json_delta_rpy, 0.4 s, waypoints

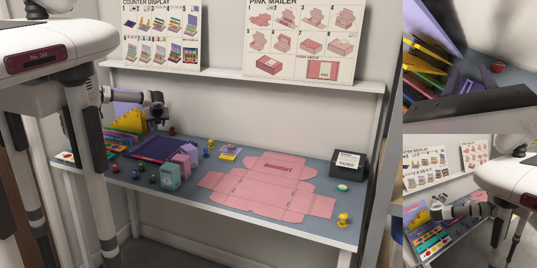R 869 178 71, 49 39 -78, 61 -80 -2, 45. Base. Camera -439 -775 737, 80 43 -41, 46 -89 -4

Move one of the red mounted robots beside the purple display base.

{"arm": {"position": {"x": 32.2, "y": -67.6, "z": -7.6}, "rotation": {"roll": -0.7, "pitch": -0.1, "yaw": 3.1}}, "base": {"forward": -0.2, "left": -0.2, "turn_left": 0.0}}
